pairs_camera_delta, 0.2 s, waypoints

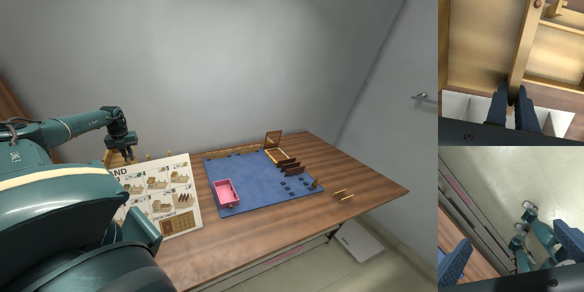R 432 172 108, 0 83 55, 0 55 -83, 110. L -403 54 712, 0 83 56, 94 -19 28, 11. Base. Head 40 34. Camera 623, 0 -83 -56

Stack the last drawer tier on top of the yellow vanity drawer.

R: position x=+3 y=+1 z=+1 rotation rx=-0.1 ry=-0.1 rz=+0.2 | L: position x=+2 y=-1 z=+0 rotation rx=+0.0 ry=-0.1 rz=+0.3 grip=-11 | base forward=-14 left=+8 turn_left=+0.0
